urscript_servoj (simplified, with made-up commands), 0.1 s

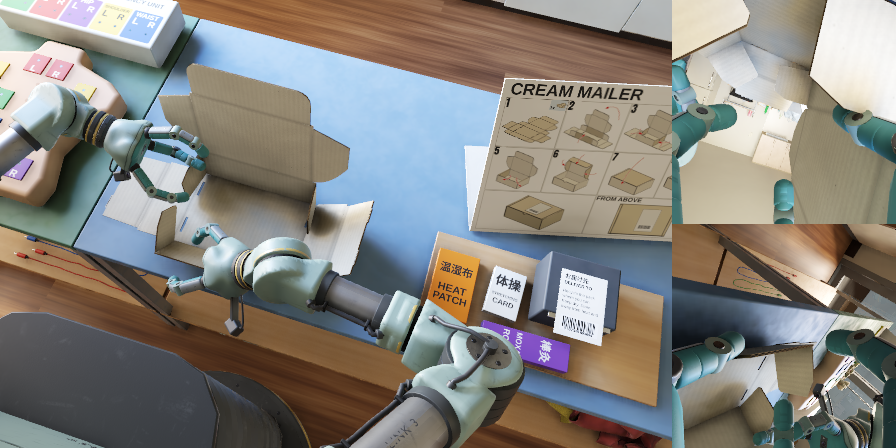R joints 56 38 -88 119 74 -46 6, 375 23 84, 5 72 -69, 6 68 73, 72, tips 0 -43 146, 39 22 147, -39 22 147. L joints 41 32 -43 72 140 -82 -97, 529 89 117, -1 -94 -35, 61 27 -74, 83, tips 0 50 147, 42 -25 146, -42 -25 146. Torso joints 347. Base. Camera 166 -278 921, 39 11 -92, 29 -96 1
right: servoj([0.9810, 0.6603, -1.5390, 2.0696, 1.2995, -0.8076, 0.0981])
right: rq_move(126)
right: set_thumb([0.000, -0.043, 0.146])
right: set_index([0.039, 0.022, 0.147])
right: set_middle([-0.039, 0.022, 0.147])
left: servoj([0.7124, 0.5652, -0.7509, 1.2528, 2.4367, -1.4365, -1.6843])
left: rq_move(107)
left: set_thumb([0.000, 0.050, 0.147])
left: set_index([0.042, -0.025, 0.146])
left: set_middle([-0.042, -0.025, 0.146])
set_torso([0.347])
set_base([0.000, 0.000, 0.0000])

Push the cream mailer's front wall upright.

right: servoj([1.0113, 0.6492, -1.5387, 2.0039, 1.3820, -0.7565, -0.0004])
right: rq_move(122)
right: set_thumb([0.000, -0.045, 0.147])
left: servoj([0.6893, 0.5510, -0.7368, 1.2273, 2.4435, -1.4609, -1.7523])
left: rq_move(92)
left: set_thumb([0.000, 0.063, 0.146])
left: set_middle([-0.043, -0.025, 0.146])
set_base([0.000, 0.000, -0.0003])
